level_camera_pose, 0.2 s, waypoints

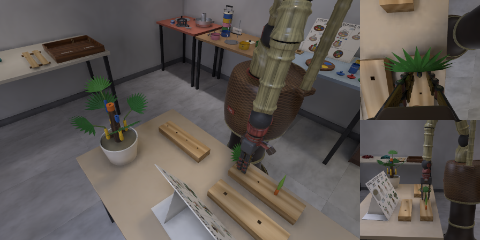R 299 746 583, 0 100 1, 74 -1 67, 34. Camera 827, 0 64 77, 100 0 0
R575687396500600501574499567034

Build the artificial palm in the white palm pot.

R575690396500600500575500567034
